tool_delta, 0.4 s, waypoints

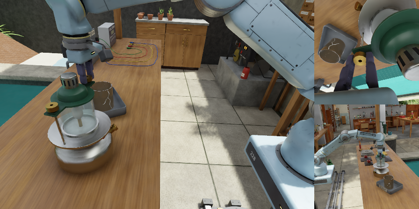R -196 225 463, -1 100 0, -28 0 -96, 23. Base. Camera 460, 3 55 84, 100 -5 0

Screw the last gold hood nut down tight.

R492494500501500602491 B500500500
